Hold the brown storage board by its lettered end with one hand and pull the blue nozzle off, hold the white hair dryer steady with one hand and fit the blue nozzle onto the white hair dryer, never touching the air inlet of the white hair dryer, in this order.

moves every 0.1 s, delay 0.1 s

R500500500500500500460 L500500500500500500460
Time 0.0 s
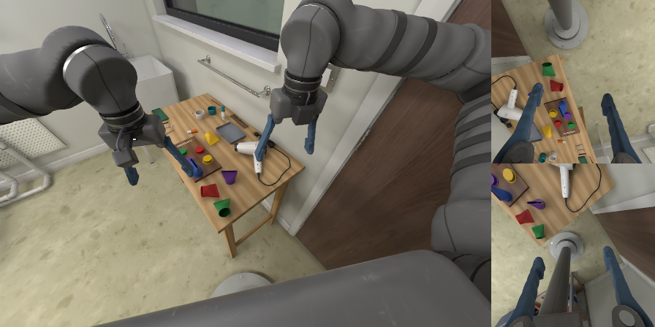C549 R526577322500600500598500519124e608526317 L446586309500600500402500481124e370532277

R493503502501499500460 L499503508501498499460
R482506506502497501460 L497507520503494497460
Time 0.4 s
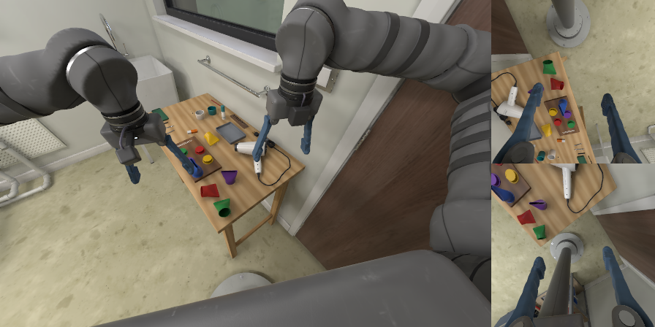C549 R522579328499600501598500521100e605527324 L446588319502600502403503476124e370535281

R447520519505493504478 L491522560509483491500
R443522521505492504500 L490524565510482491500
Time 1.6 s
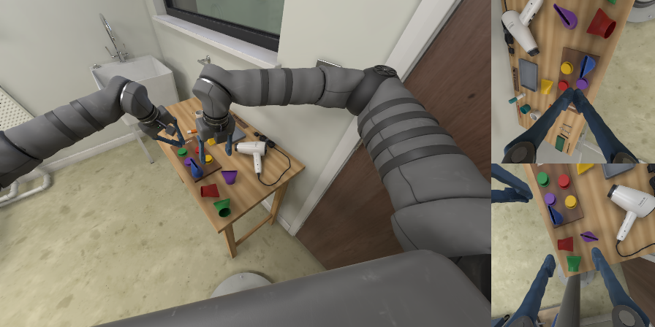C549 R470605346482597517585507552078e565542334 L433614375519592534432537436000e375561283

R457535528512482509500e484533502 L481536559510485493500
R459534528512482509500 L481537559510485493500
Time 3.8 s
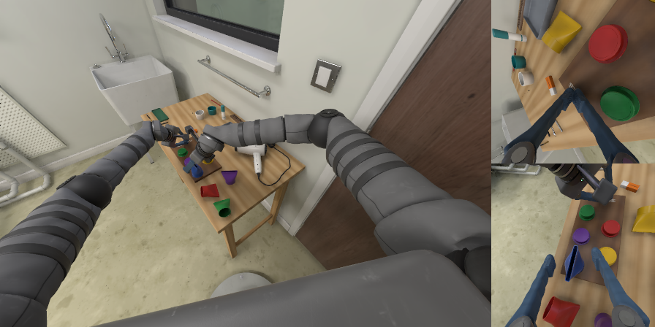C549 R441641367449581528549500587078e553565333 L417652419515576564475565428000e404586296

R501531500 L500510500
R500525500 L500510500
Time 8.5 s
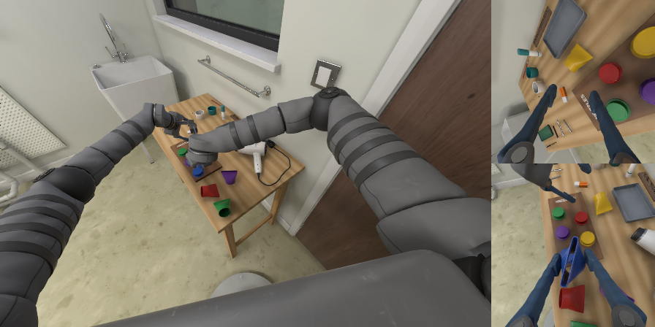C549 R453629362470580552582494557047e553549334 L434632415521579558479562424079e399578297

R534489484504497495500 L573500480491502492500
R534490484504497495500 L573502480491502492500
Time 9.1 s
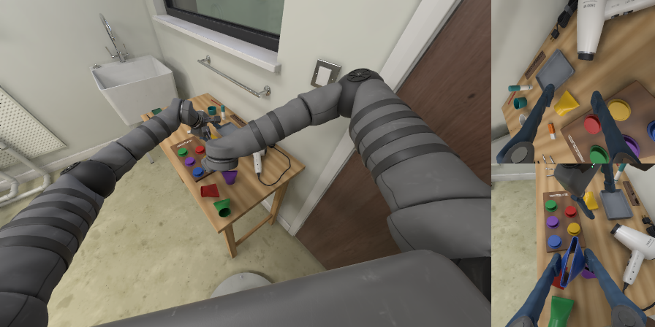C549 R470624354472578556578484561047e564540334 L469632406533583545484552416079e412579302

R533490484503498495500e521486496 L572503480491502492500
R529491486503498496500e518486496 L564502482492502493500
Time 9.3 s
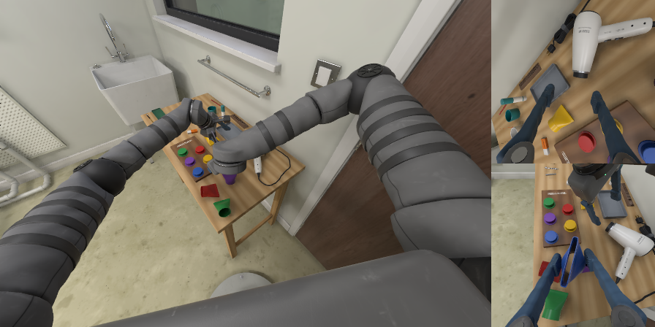C549 R475622352473577557577481561047e568538333 L481633402538584540486548413079e418579304

R525493488503498497500 L553502485493502494500
R516495492 L534501491
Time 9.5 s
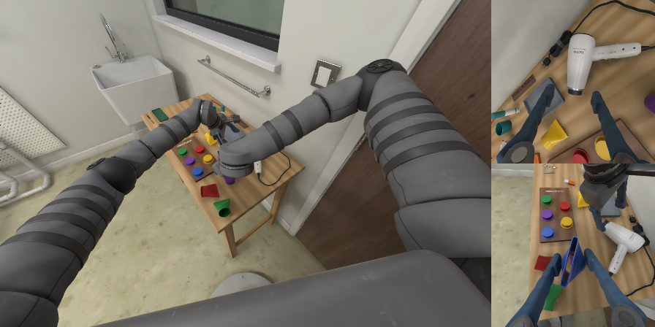C549 R480621349474577558575478562047e570536333 L492633400541584536487545411079e423579305

L518501495
L506500498499500499500
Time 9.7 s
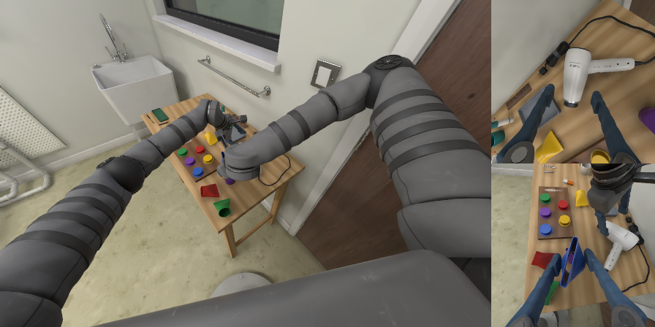C549 R483620348474576559575477562047e572535332 L497633398543584533487542410079e425579305

hold
hold
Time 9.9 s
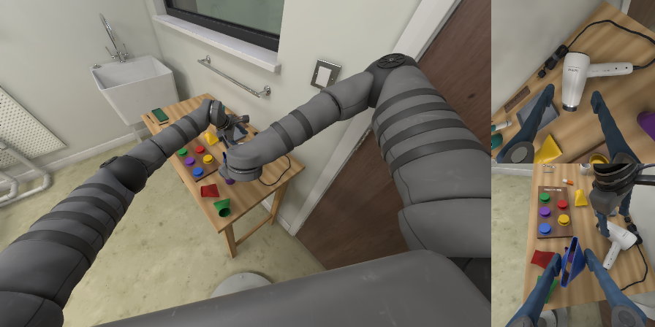C549 R483620348475576559575477562047e572534332 L498633398543584533487542410079e426579305

hold
hold
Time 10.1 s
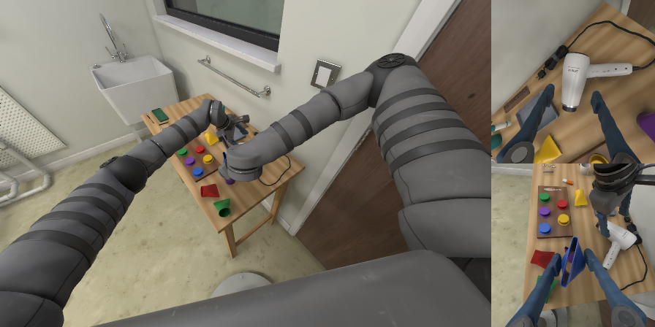C549 R483620348475577559575477562047e572534332 L498633398544584533487542410079e425579305

hold
R500500499
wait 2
L504507503
L508514506
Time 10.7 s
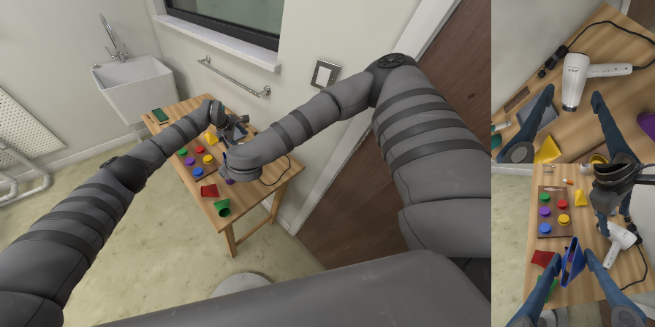C549 R483620348475577559575477562047e572534332 L498633398544584533487542410079e426579305

L513524509
L515530511
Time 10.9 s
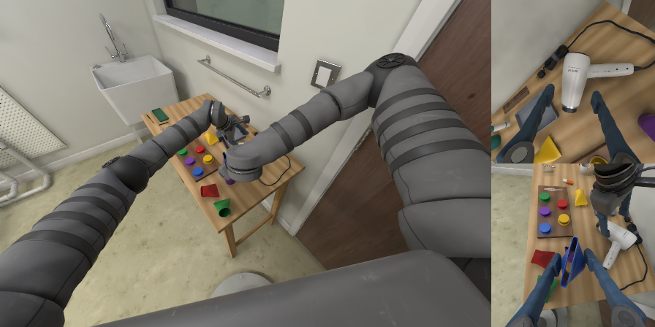C549 R483620348475577559575477562047e572534332 L499636399544584533487542410079e430580306

L517534512
L518534513
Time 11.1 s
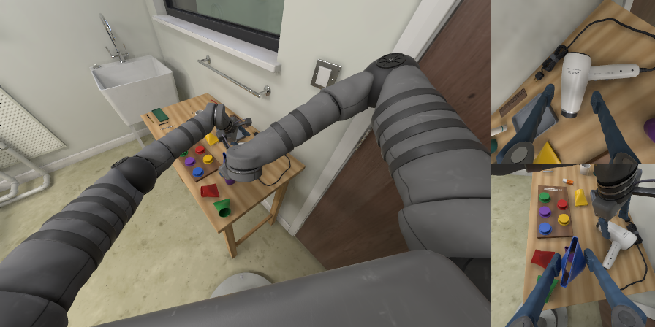C549 R483620348475577559575477562047e572534332 L502641401544584532487542410079e436581306

L517531513
L514526510
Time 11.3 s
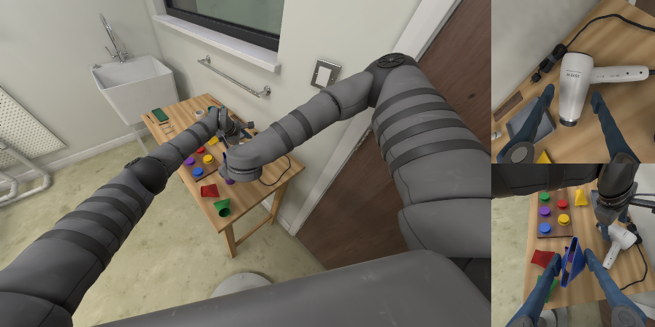C549 R483620348475577559575477562047e572534332 L505646403544584532487542410079e445580306

L509517506
hold
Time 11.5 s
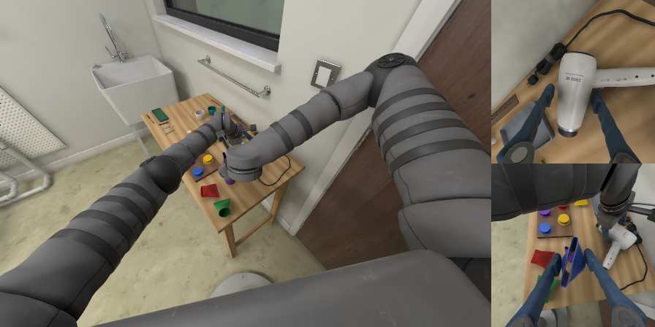C549 R483620348475577559575477562047e572534332 L507651404544584532487542410079e453578306

hold
hold
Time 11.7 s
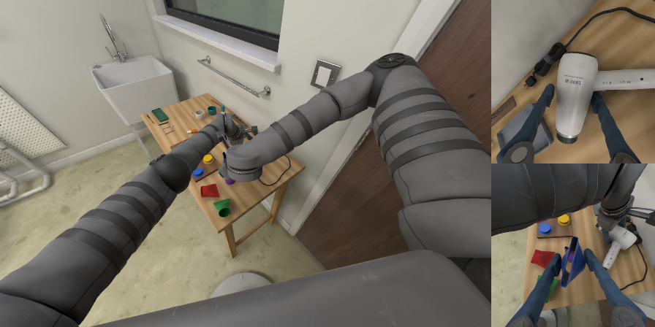C549 R483620348475577559575477562047e572534332 L507651405544584532487542410079e455578306

hold
hold
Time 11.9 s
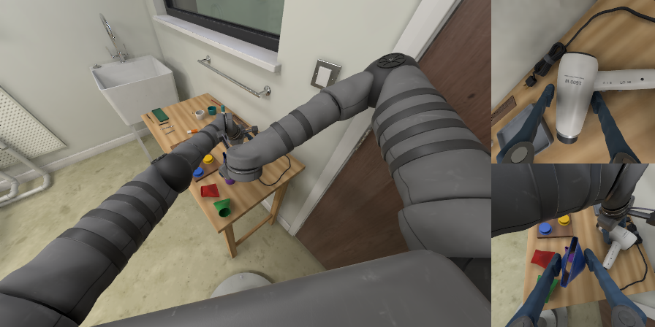C549 R484620352475577559575477562047e572535337 L508652409544584532487541410079e456578310

L500502501501500500460
L500502501501500500460
L500502501501500500460
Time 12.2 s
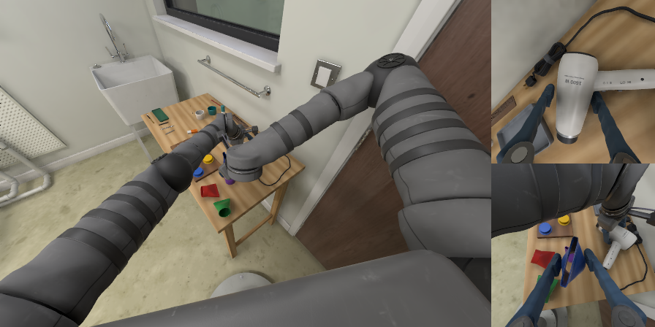C549 R484620352475577559575477562047e572535337 L508652409544584532487542410079e456578310

hold
L500502501501500499460
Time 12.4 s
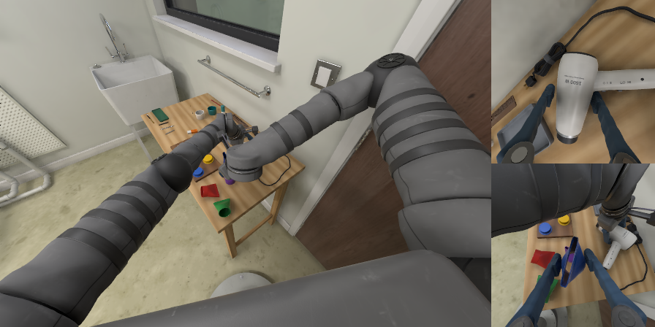C549 R483620348475577559575477562047e572534332 L508652405543584533487542410069e455578306

L500502500500500499490
L500502500500500500490
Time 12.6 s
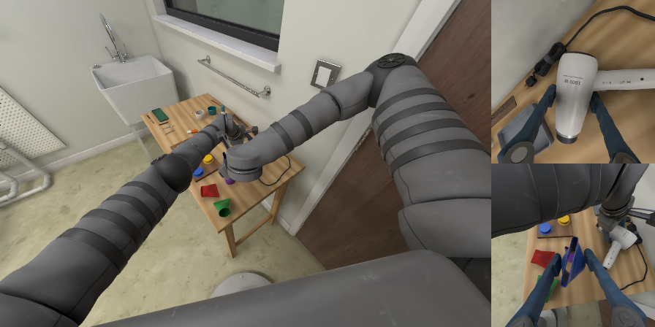C549 R483620348475577559575477562047e572534332 L508652405544584533487542410069e455578306

L500502500500500500490
hold
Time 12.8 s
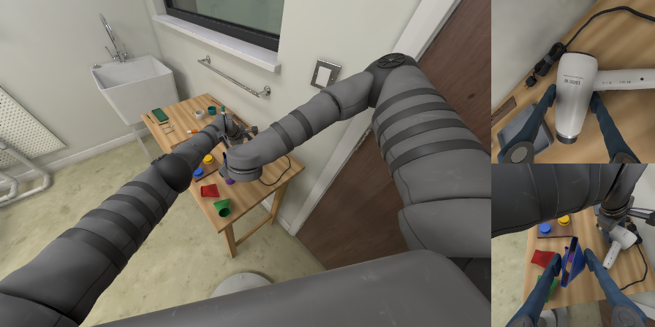C549 R483620348475577559575477562047e572534332 L508652405544584533487542410069e455578306

hold
L500500500
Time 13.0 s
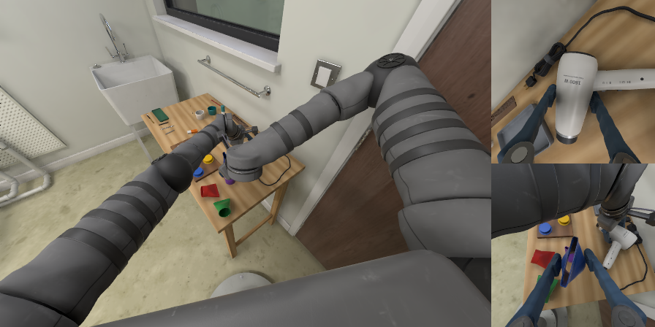C549 R483620348475577559575477562047e572534332 L508652405544584533487542410069e456577306

L500498500
R499499499501499499500 L499491499500498501500
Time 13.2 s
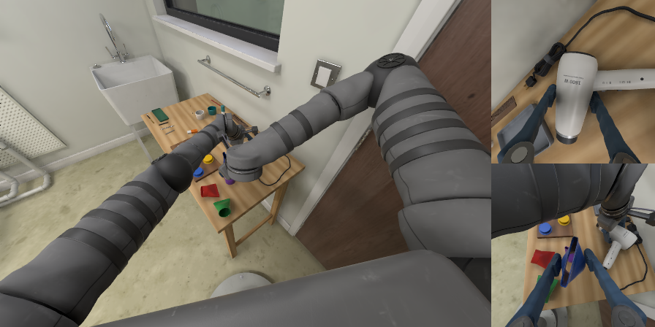C549 R483620348475577559575477562047e572534332 L508652405544584533487542410069e455578306

R497496497503497497500 L497480496499496502500
R493493495505495494500 L494466492497492503500
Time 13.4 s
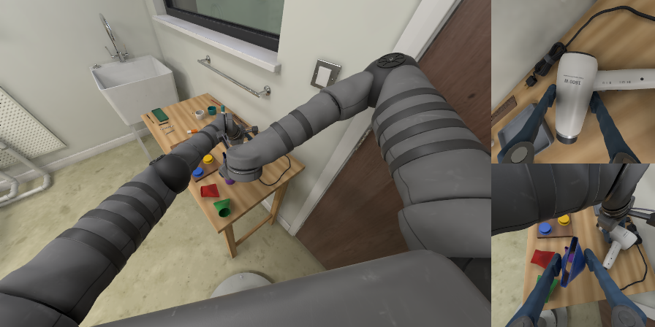C549 R483619347475576560574475563047e571534332 L507650405542584533488542410069e451579306

R490490493507494492500 L490453486495488504500e455492505
R488488491509493491500 L487450481493484506500
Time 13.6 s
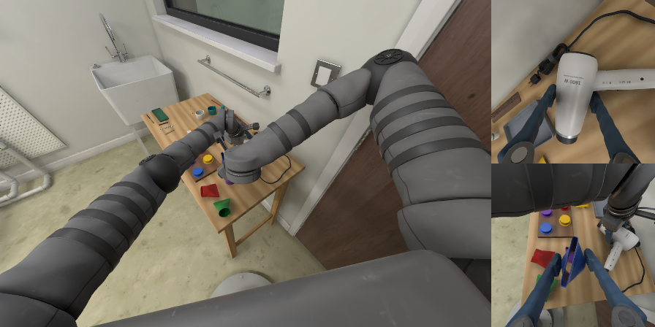C549 R481618346476575561571470564047e567531332 L506643403538586534492540409069e443578307

R487486490510492490500 L484457477492481507500
R488486490510491490500 L483469476491479508500
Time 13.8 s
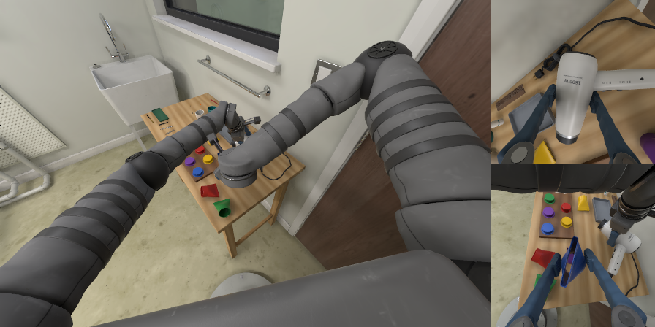C549 R479616345477573564566463566047e562528332 L504636400532588534500536407069e437576308

R488486491510491489500 L483481476490478509500
R487486491510491490500 L483487476490478509500
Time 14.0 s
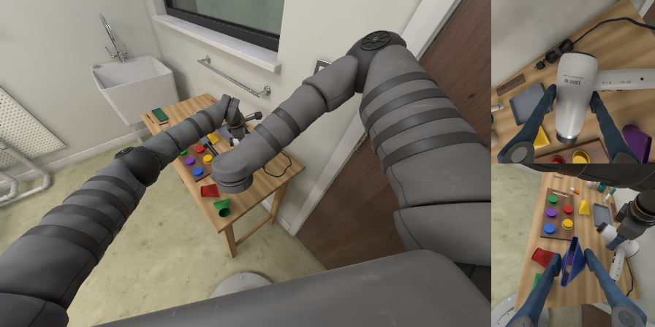C549 R477614343477570567560456567047e556524331 L501632396523591533510532406069e434573308

R487486490510492490500 L482489476490478509500
R487486490510492490500 L482490475491478509500
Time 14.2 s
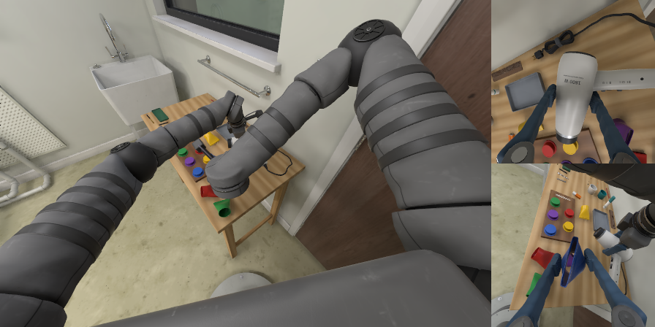C549 R475611342478568570554449567047e550520329 L498631392515594531520528406069e434570309

R487486490510491489500 L483490475490478509500
R487486490510491489500 L483490475491478509500e505476505
